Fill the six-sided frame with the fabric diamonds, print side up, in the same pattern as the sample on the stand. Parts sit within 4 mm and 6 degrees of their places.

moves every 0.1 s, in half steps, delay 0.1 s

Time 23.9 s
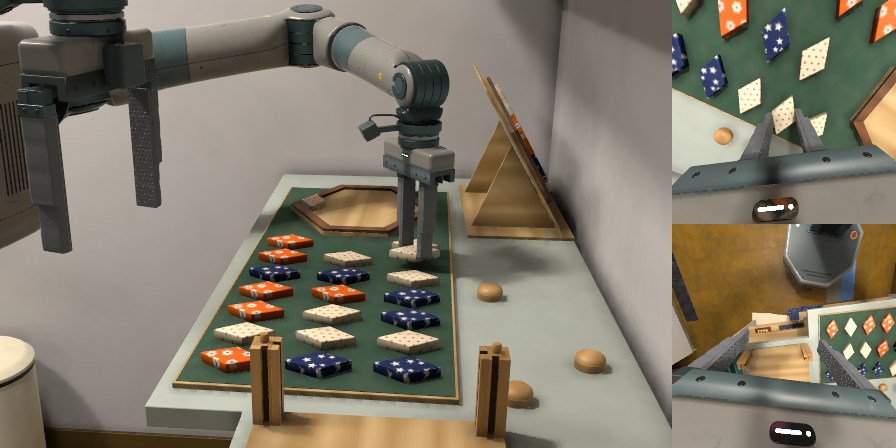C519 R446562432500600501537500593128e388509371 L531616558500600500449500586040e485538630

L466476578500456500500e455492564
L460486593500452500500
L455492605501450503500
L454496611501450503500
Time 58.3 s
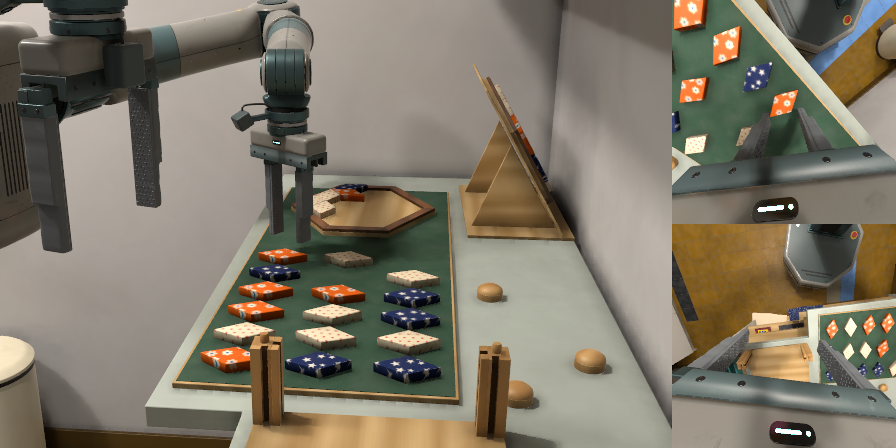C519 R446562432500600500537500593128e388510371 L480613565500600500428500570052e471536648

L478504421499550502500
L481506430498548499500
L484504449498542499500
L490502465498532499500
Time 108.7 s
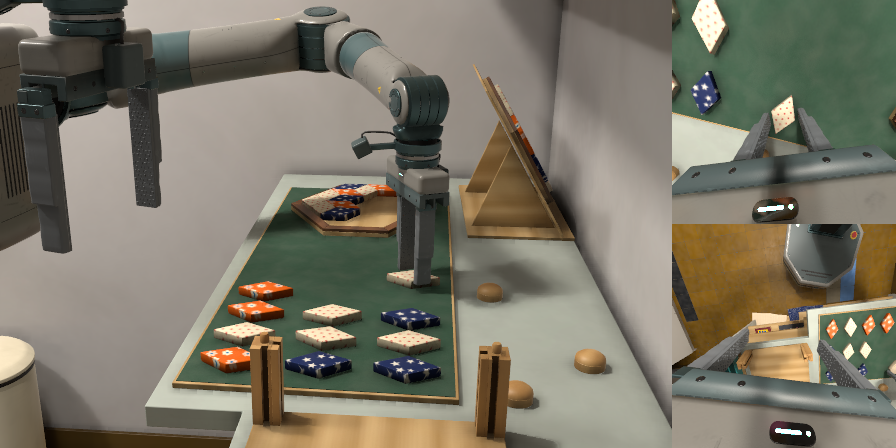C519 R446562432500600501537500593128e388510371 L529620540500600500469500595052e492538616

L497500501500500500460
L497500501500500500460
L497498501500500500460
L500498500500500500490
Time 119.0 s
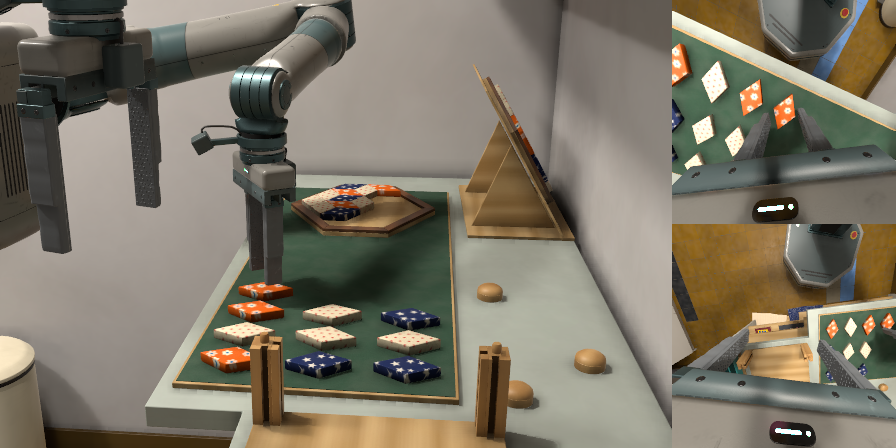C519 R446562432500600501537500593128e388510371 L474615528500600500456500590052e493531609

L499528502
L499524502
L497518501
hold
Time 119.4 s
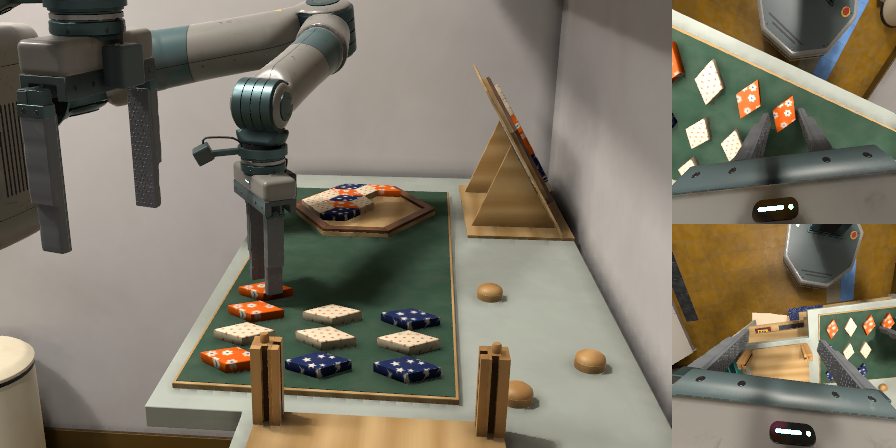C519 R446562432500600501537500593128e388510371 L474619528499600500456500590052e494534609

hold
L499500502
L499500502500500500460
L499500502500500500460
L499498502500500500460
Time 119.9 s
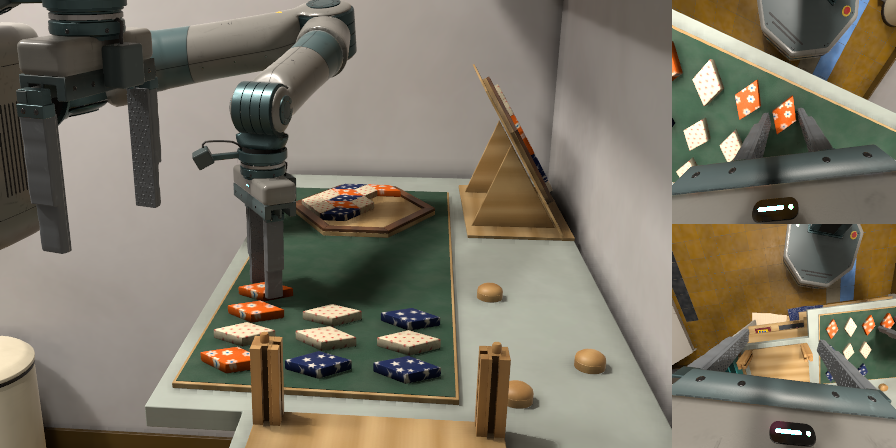C519 R446562432500600501537500593128e388510371 L474620528500600500456500590050e494535609

L497498501500500500490
L497496501501500498490
L498484499501500498490
L499470502
L504458512498504499500
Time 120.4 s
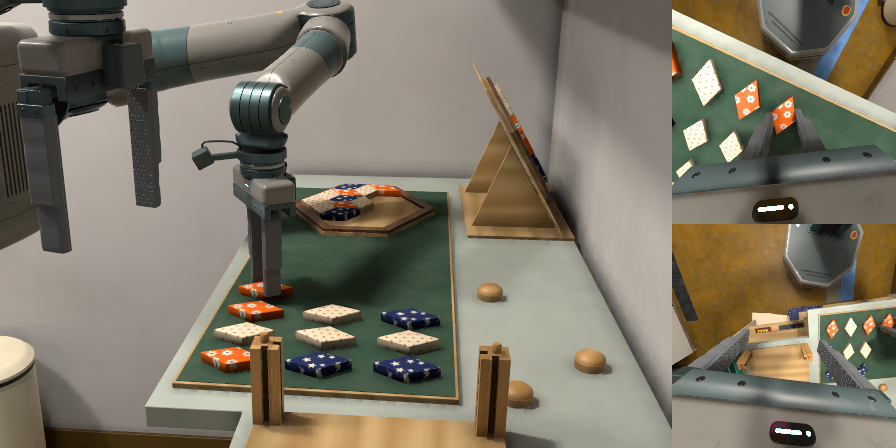C519 R446562432500600501537500593128e388510371 L474620528500600501456500590040e494534608

L509454530500510500500
L519462555499516502500e471486570
L528470578500520500500e461494592
L535484600500522500500e449508615
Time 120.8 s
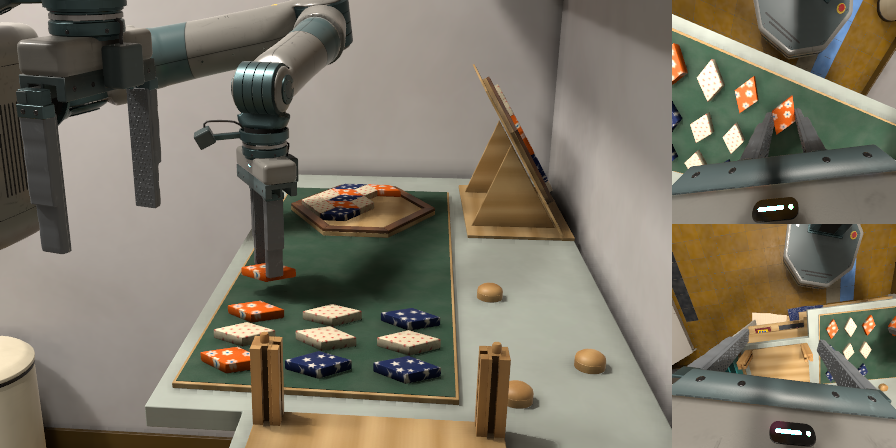C519 R446562432500600501537500593128e388510371 L475613532500600500461500592040e491531614

L540490615500522500500e436518626
L543496624502524501500e428526627
L543498627503524499500e423530621
L546498626503524499500e419534612
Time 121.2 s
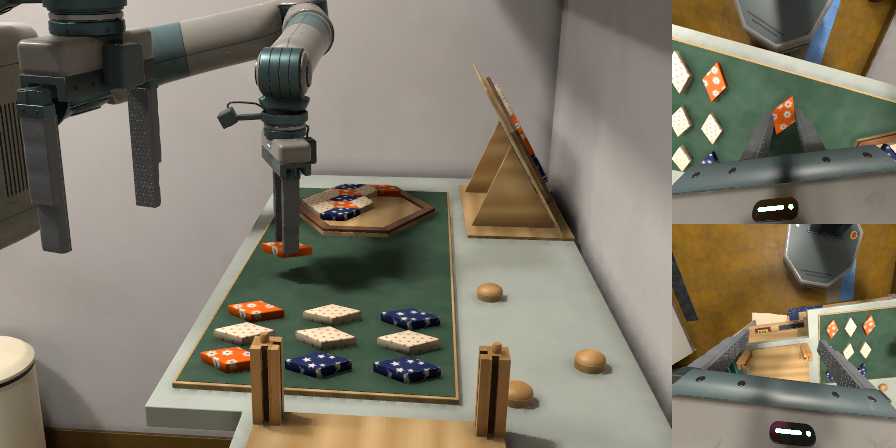C519 R446562432500600501537500593128e388510371 L481611550500600499473501596040e481533635

L546498626501524498500e415532600
L546498626501524498500e413530591
L545500625501524498500
L543502627501524498500
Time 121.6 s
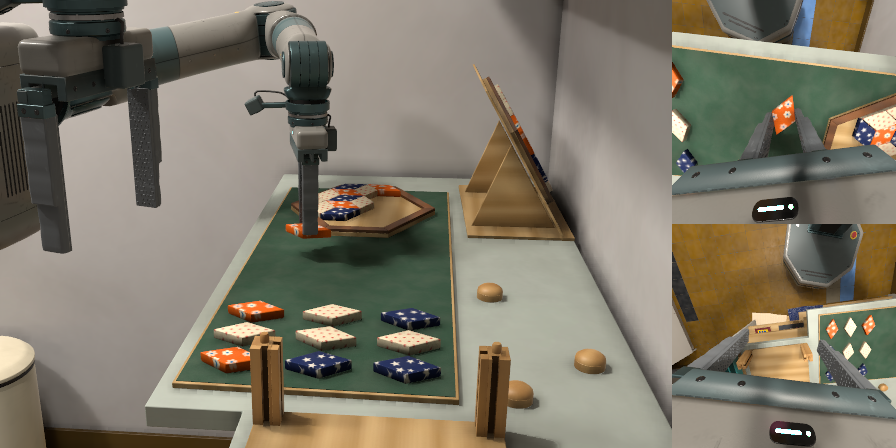C519 R446562432500600501537500593128e388510371 L489611572500600499487501599040e466539654

L545504625503524499500
L541506616503524499500
L535506600503522499500
L525504574501520498500
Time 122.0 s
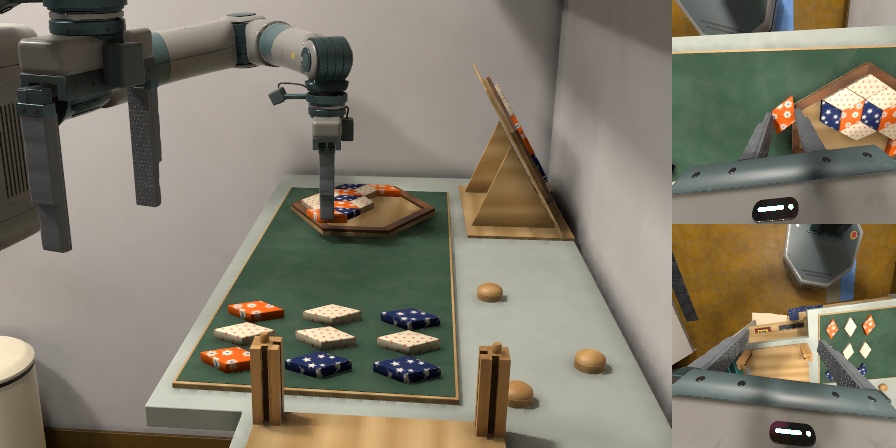C519 R446562432500600501537500593128e388510371 L496611590500600499499501600040e451545665

L517502550501514498500
L510500525501510498500
hold
hold
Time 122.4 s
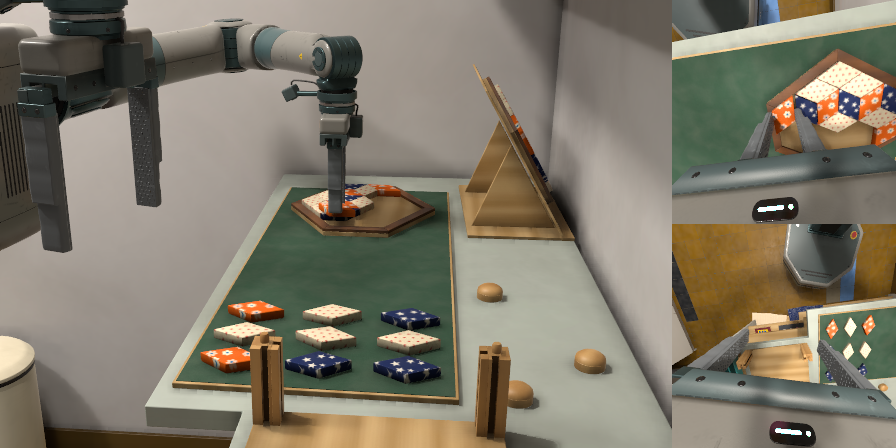C519 R446562432500600500537500593128e388510371 L500613603500600499511501599040e445547669

hold
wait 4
L498504499
L499512497
L499516497
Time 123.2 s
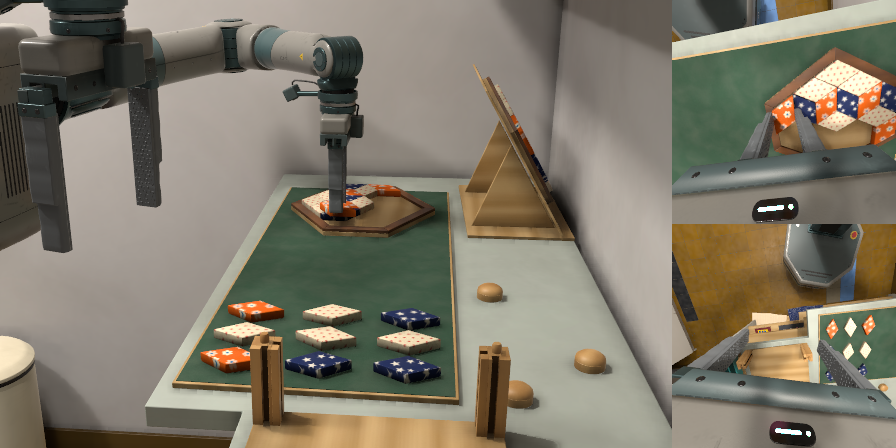C519 R446562432500600500537500593128e388510371 L500613604500600500512500599040e445547669

L499514497
L499510502
L498506506
L498504506
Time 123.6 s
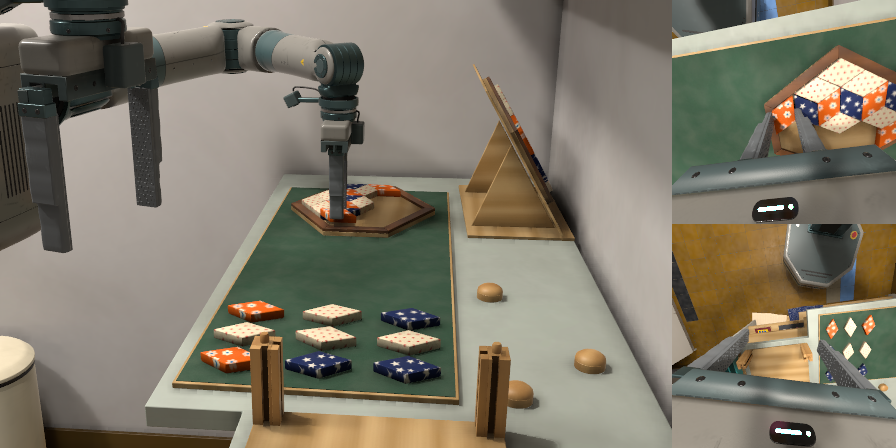C519 R446562432500600500537500593128e388510371 L501616603500600500512500599040e446547669

L498504503
hold
L498502499
hold
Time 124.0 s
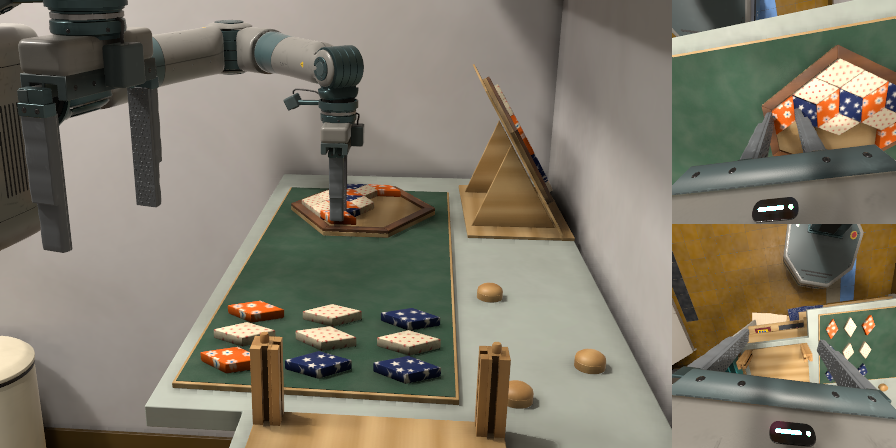C519 R446562432500600500537500593128e388510371 L501617604500600500512500599040e445548669

L498500499500500500512
hold
hold
hold
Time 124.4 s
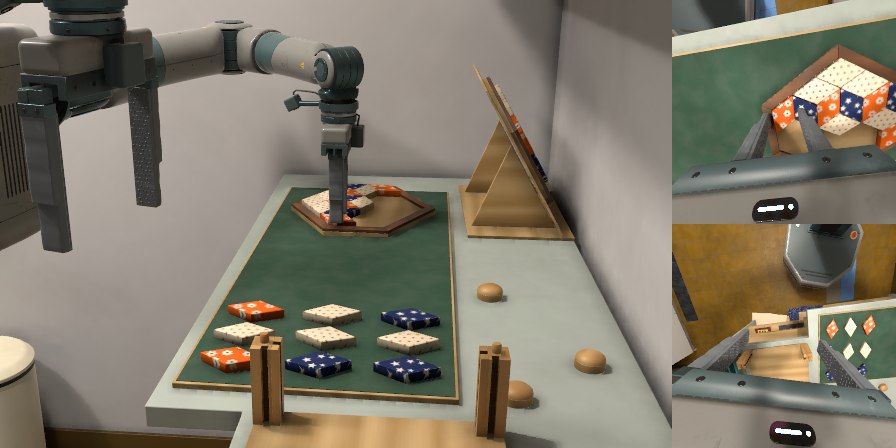C519 R446562432500600500537500593128e388510371 L501617604500600500512500599052e445548669

L498496499
L498488499
L498478496
L500476486501498498500
L504480472501494498500
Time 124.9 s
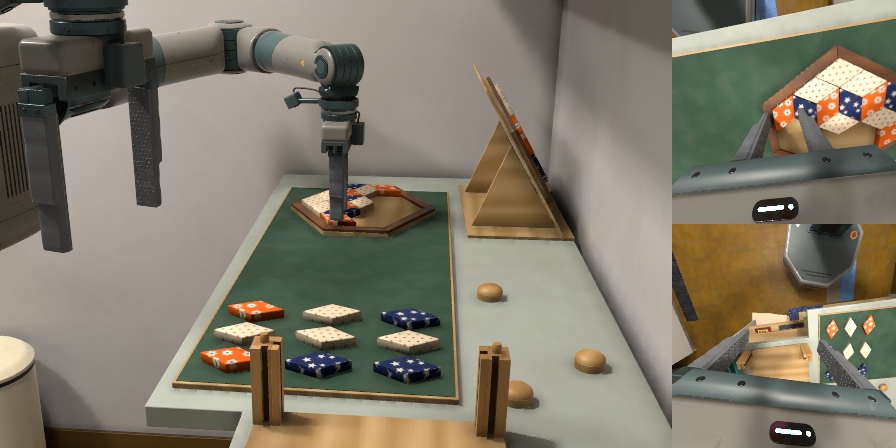C519 R446562432500600500537500593128e388510371 L501615604500600500512500599052e445548669

L510486444500490500500
L516490422500488500500e567466453
L520494396500486500500e589464434
L525494382500486500500e597462422
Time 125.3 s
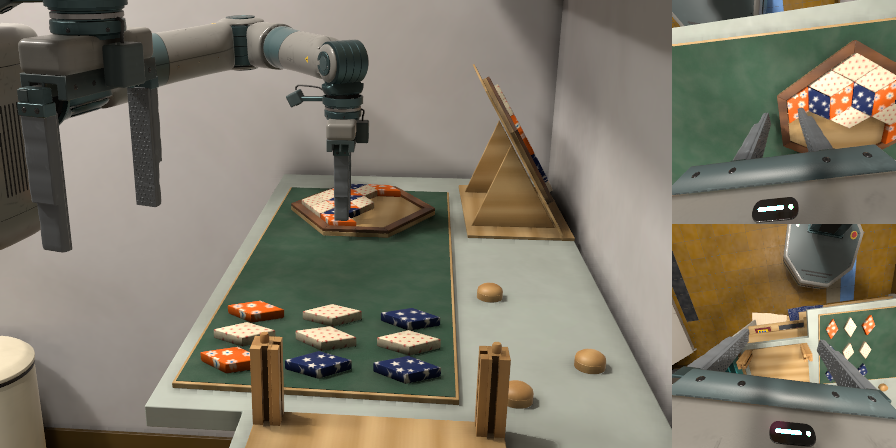C519 R446562432500600500537500593128e388510371 L503614595500600500506500600052e452545665

L527496372500484500500e602464407
L528498370500484500500
L527498367498484499500
L527496367498486499500
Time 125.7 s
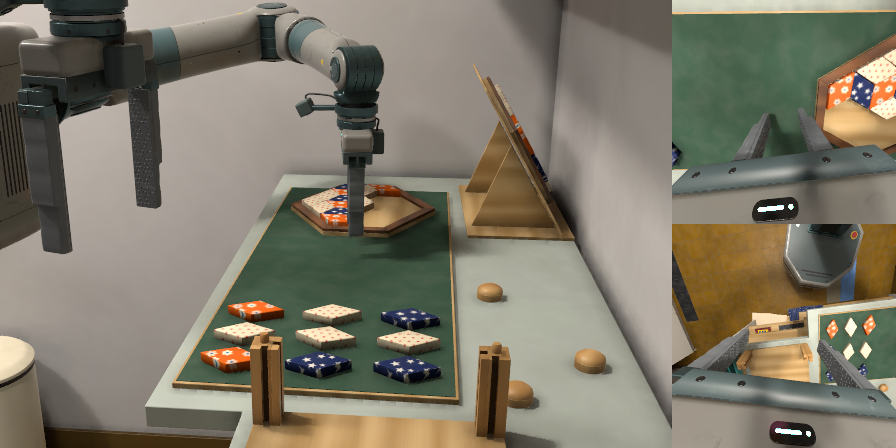C519 R446563432500600500537500593128e388510371 L508613574500600501497499600052e468539651

L526498369498486499500
L528498370498486499500
L528498370498484499500e569484378
L529498368498484499500e560484379
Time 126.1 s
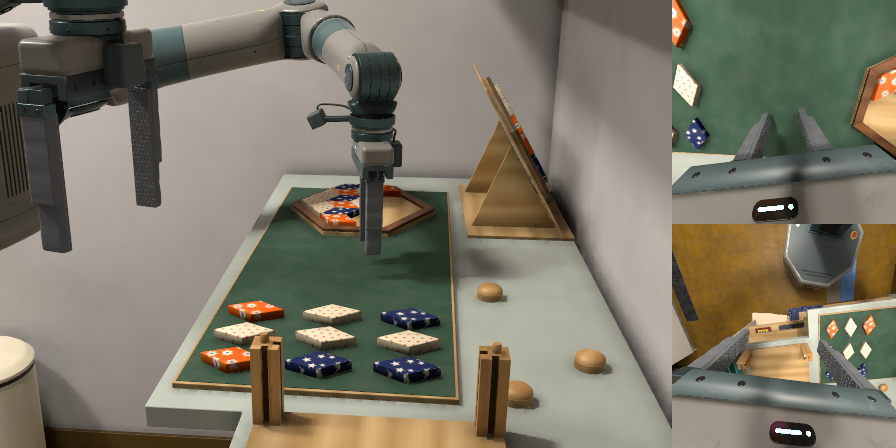C519 R446562432500600500537500593128e388510371 L514613552500600501488499599052e483535633

L526498369498484499500
L528500370498486499500
L528502370498486499500
L527504372498486499500
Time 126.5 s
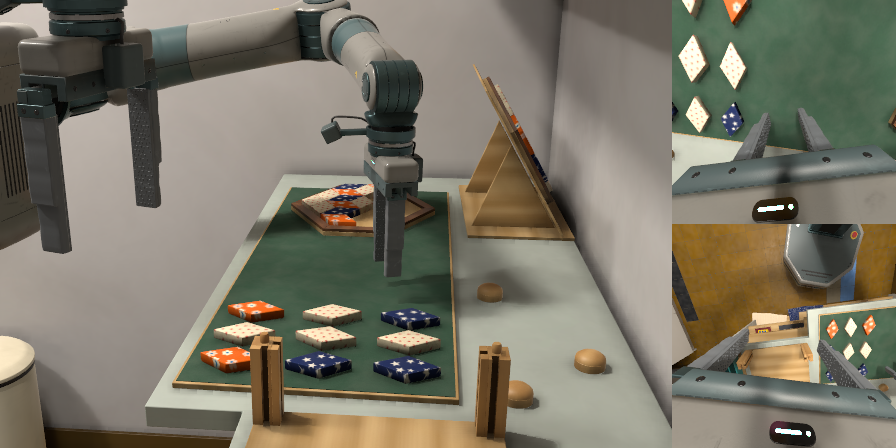C519 R446562432500600500537500593128e388510371 L519613532499600500480500598052e493533612

L525506382499484497500
L522504397499484497500e519502391
L516504424499486497500
L510502449498490499500
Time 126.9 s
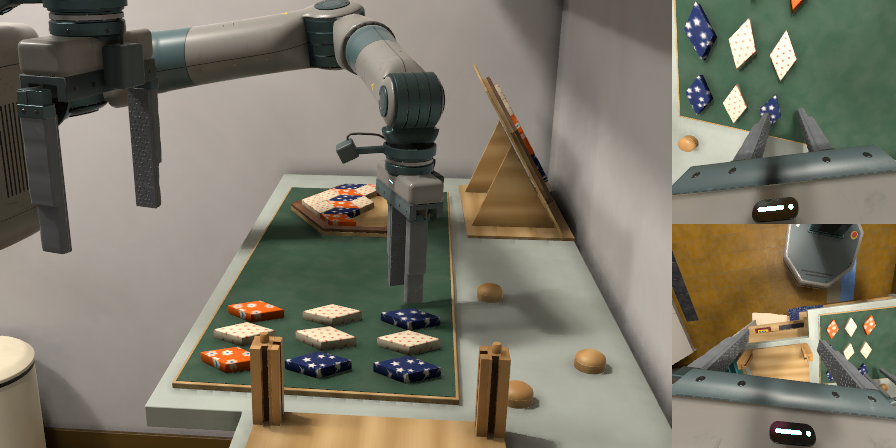C519 R446562432500600500537500593128e388509371 L524615510500600501470499596052e498534592

L505500474
hold
hold
hold
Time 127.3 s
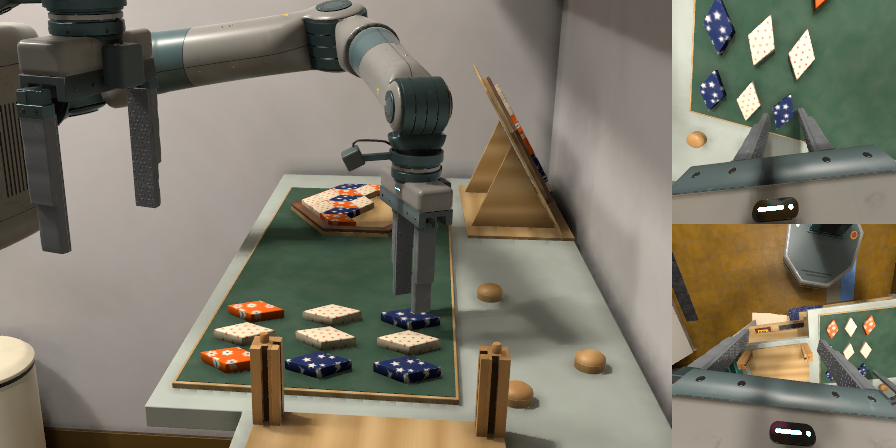C519 R446562432500600501537500593128e388509371 L525615505500600500467500594052e499534585

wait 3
L498498503
hold
hold
L499498502
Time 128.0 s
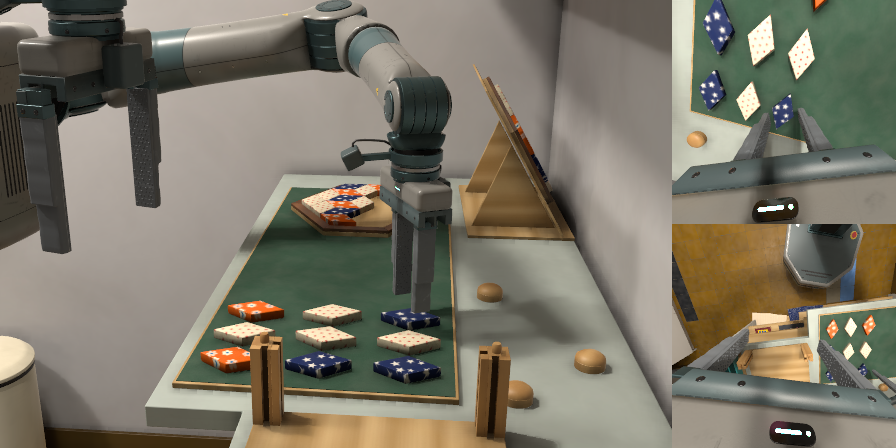C519 R446562432500600501537500593128e388509371 L525615505500600500467500595052e499534585

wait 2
L500510500
L498520499
L498528499500498500500
L498526499
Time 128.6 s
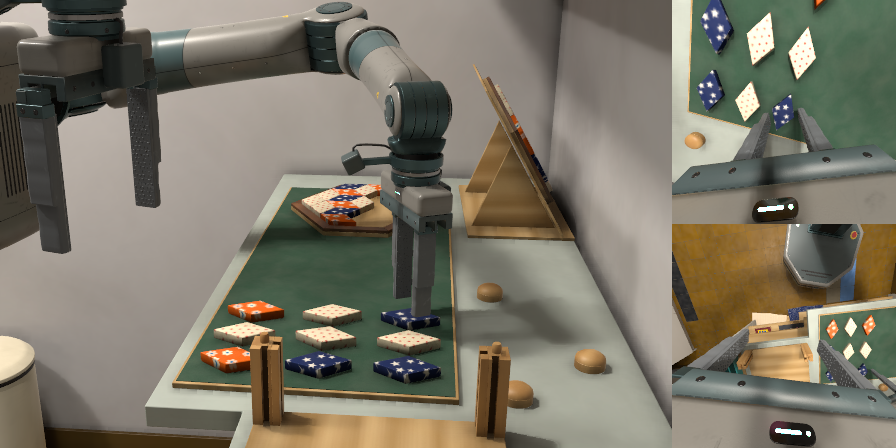C519 R446562432500600501537500593128e388509371 L525617505500600500467500595052e499535585

L499518502
L499510502
hold
hold
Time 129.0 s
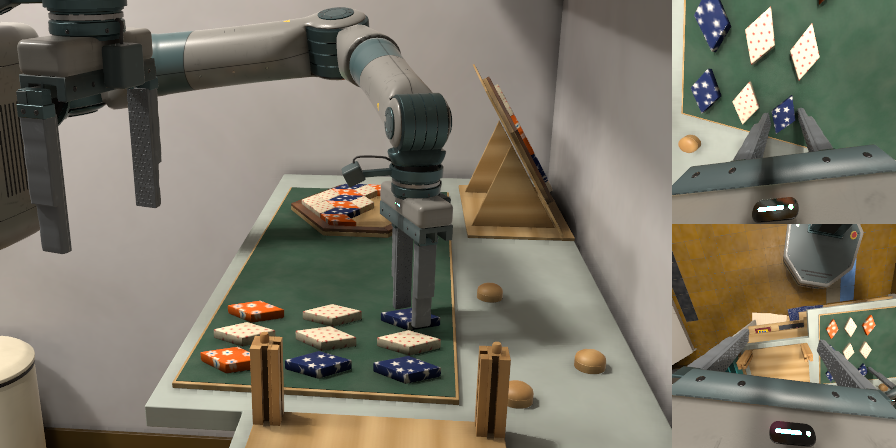C519 R446562432500600501537500593128e388509371 L525620505500600500466500594052e499537585

L499498502500500500460
L499498502500500500460
L499498502500500500460
hold
L497496501
L497484501
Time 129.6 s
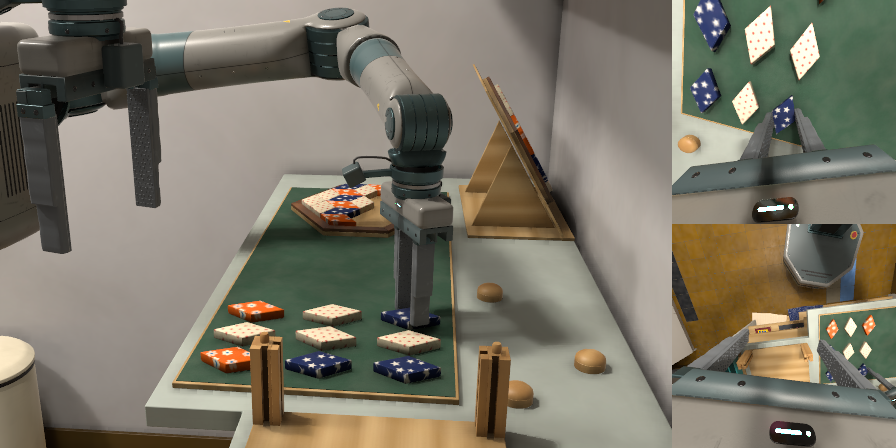C519 R446562432500600501537500593128e388509371 L525620505500600500466500594040e499537585

L498470503
L497456515500498500500
L498454532500494500500
L499460557500490500500
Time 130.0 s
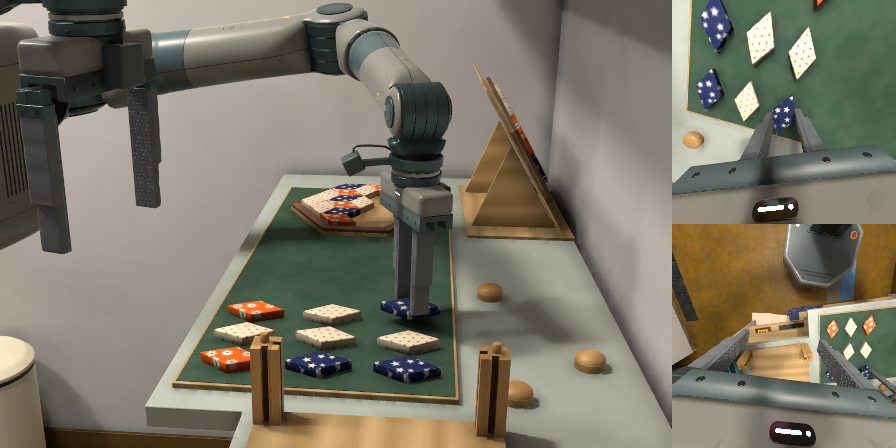C519 R446562432500600501537500593128e388509371 L525616506500600500466500594040e499535585

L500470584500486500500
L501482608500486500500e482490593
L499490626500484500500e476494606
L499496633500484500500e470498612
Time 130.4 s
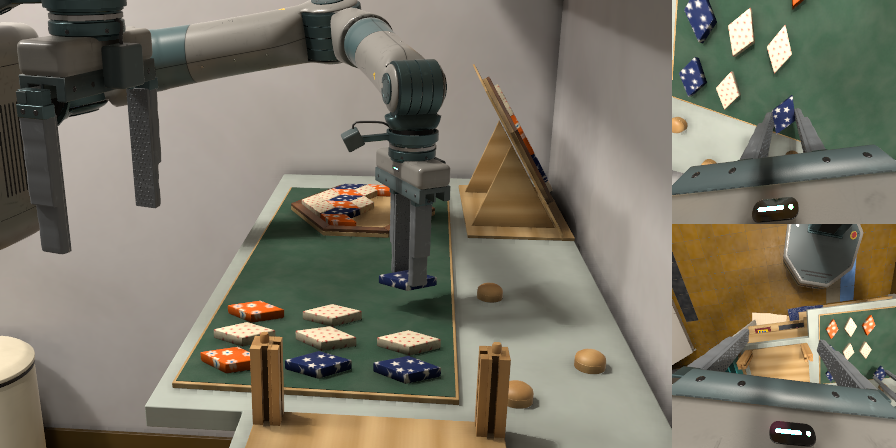C519 R446563432500600501537499593128e388510371 L525611520500600500459500591040e497532597

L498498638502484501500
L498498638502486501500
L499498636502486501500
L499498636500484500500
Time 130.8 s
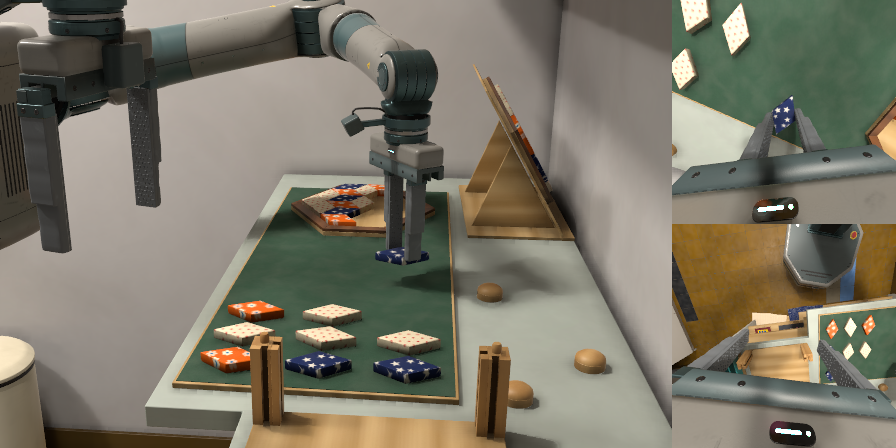C519 R446562432500600501537500593128e388510371 L525611543500600500451500587041e490532617

L499498636500484500500
L498498638502484501500e442512596
L499498636502484501500e438510591
L499498636502484501500
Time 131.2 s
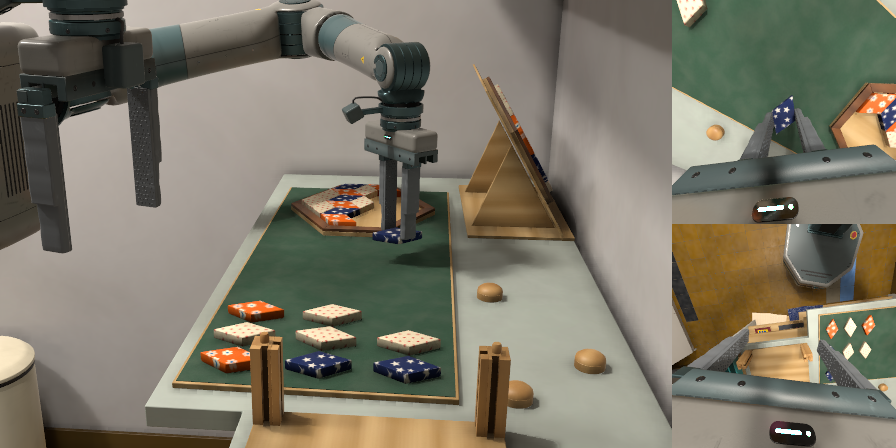C519 R446562432500600501537500593128e388510371 L525611566500600499443501582040e480535636

L500498634502484501500
L499498636503484499500
L499498636501486498500
L497498635501486498500
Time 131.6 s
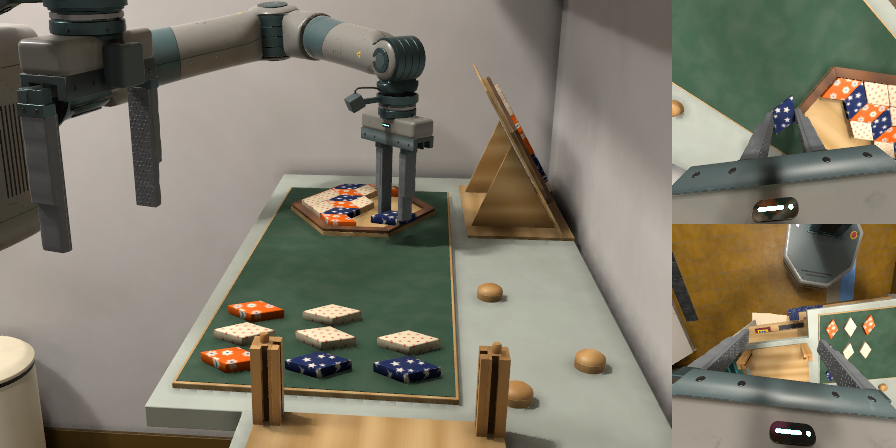C519 R446562432500600501537500593128e388510371 L525611589500600500436500577040e469538650

L497498635500484500500
L500498634502484501500
L499500636502484501500
L499502636503484499500
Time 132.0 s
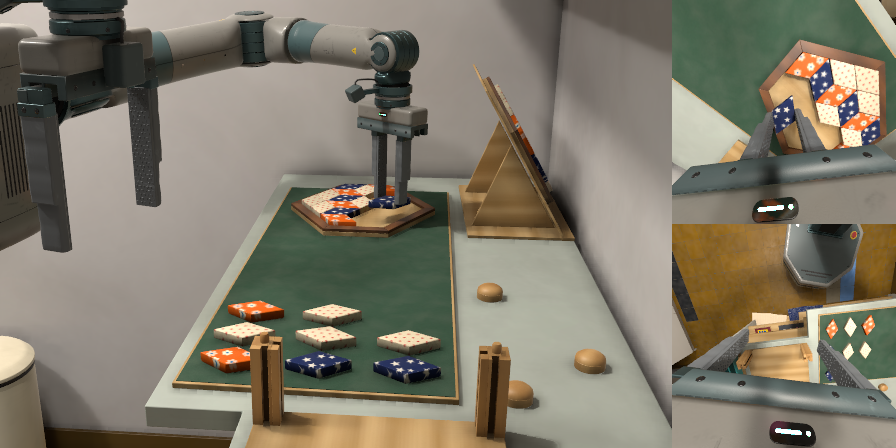C519 R446562432500600501537500593128e388510371 L525611612500600499429500571040e457543661

L499504633503484499500
L497504620501484498500
L498504604500486500500
L497502577501488498500
